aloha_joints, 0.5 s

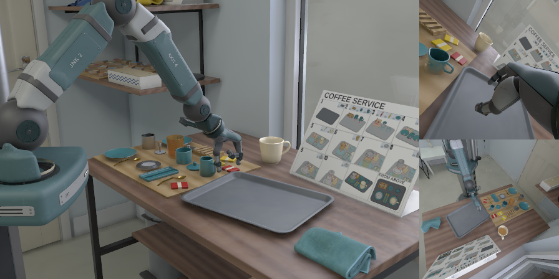R joints -41 39 108 -8 3, 497 402 90, 2 7 -100, 78 62 6, 37, tips 15 11 124, 15 83 125, 6 44 74. Torso joints 623. Base. Camera 508 -963 586, -5 96 -29, 100 4 -2
[-0.716, 0.680, 1.887, -0.133, 0.060, 0.39, 0.015, 0.011, 0.124, 0.015, 0.083, 0.125, 0.006, 0.044, 0.074, 0.623, 0.000, 0.000, 0.000]

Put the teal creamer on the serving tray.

[-0.895, 0.748, 1.743, -0.027, 0.298, 0.39, 0.015, 0.011, 0.124, 0.016, 0.083, 0.125, 0.006, 0.044, 0.074, 0.623, 0.000, 0.000, 0.000]
